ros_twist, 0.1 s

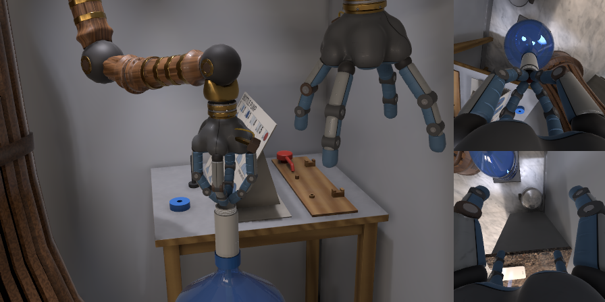R 880 -114 384, 4 8 -100, 95 -31 1, 195, tips 0 -110 179, 109 0 179, 0 109 179, -109 0 179. L 587 38 172, 0 0 -100, 15 -99 0, 13, tips 0 16 175, 16 0 176, 0 -16 175, -16 0 175. Base. Camera 946 -871 605, -34 88 -32, 94 35 -3

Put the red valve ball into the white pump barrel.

right_twist: {linear: {x: 0.000, y: 0.000, z: 0.000}, angular: {x: 0.00, y: 0.00, z: 0.00}}
right_gripper: {position: 0.195}
right_thumb: {thumb_x: 0.000, thumb_y: 0.000, thumb_z: 0.000}
right_index: {index_x: 0.000, index_y: 0.000, index_z: 0.000}
right_middle: {middle_x: 0.000, middle_y: 0.000, middle_z: 0.000}
right_ring: {ring_x: 0.000, ring_y: 0.000, ring_z: 0.000}
left_twist: {linear: {x: 0.000, y: 0.000, z: 0.000}, angular: {x: 0.00, y: 0.00, z: 0.00}}
left_gripper: {position: 0.017}
left_thumb: {thumb_x: 0.000, thumb_y: 0.012, thumb_z: 0.002}
left_index: {index_x: 0.014, index_y: 0.000, index_z: 0.002}
left_middle: {middle_x: 0.000, middle_y: -0.013, middle_z: 0.002}
left_ring: {ring_x: 0.000, ring_y: 0.000, ring_z: 0.000}
cmd_vel: {linear: {x: 0.000, y: 0.000}, angular: {z: 0.00}}
